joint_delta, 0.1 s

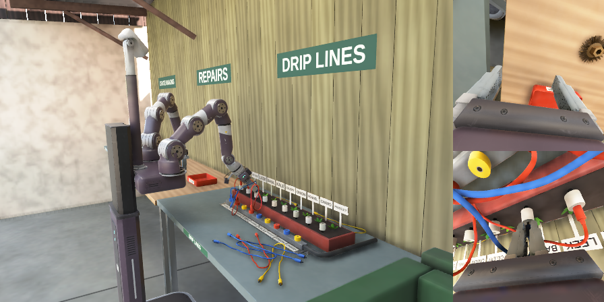R joints -8 48 2 125 27 -33 -3, 511 -183 120, 59 -18 -79, 29 96 1, 11. L joints 43 23 26 104 0 27 -43, 322 434 155, 0 0 -100, 0 100 0, 94. Torso joints 777. Base. Camera -421 -1693 636, 45 88 -17, 89 -46 -4

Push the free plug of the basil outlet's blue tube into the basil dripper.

R504508501492495509503489 L498501499499499501502500 B500500500
